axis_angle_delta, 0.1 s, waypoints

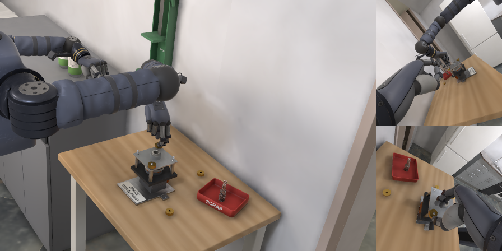R 540 -100 152, 1 0 -100, -35 -94 0, 27, tips 13 26 124, 24 66 125, 6 69 126, -10 43 57, -22 41 51. L 502 222 200, 3 -64 -77, -3 77 -64, 0, tips 32 -78 95, 29 -109 121, 6 -40 64, -10 -38 59, -22 -37 55. Camera -302 -1082 958, 61 62 -50, 76 -64 12

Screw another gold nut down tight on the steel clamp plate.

right position: -1.5 -3.3 2.0; rotation: 0.00 0.01 1.00 30.9; gripper: 3.1; thumb: 0.1 -0.2 0.0; index: 0.0 0.3 0.0; middle: 0.0 0.0 0.0; ring: 0.0 -0.1 0.7; little: 0.1 -0.1 0.5
left position: 0.0 0.0 0.1; rotation: -0.84 0.23 0.49 0.3; thumb: 0.0 -0.1 -0.1; index: 0.0 -0.1 0.1; middle: 0.0 0.1 0.0; ring: 0.0 0.0 0.0; little: 0.0 0.0 0.0
